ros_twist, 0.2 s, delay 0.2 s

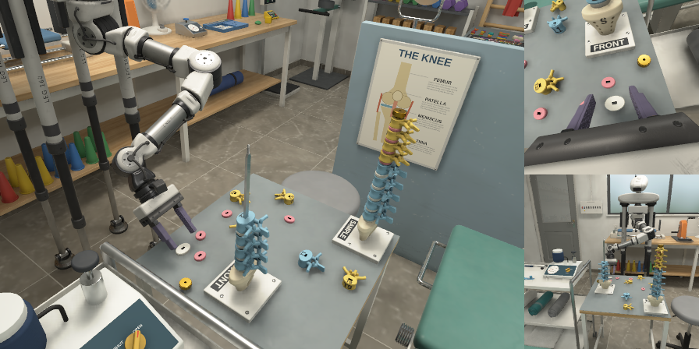R 777 -224 772, 69 4 -73, 5 -100 -1, 61. Base. Camera 1281 -673 1407, -44 70 -56, 83 56 5

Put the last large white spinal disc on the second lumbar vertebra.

twist: {linear: {x: -0.009, y: 0.001, z: -0.100}, angular: {x: 0.00, y: 0.00, z: 0.00}}
gripper: {position: 0.061}
cmd_vel: {linear: {x: 0.000, y: 0.000}, angular: {z: 0.00}}
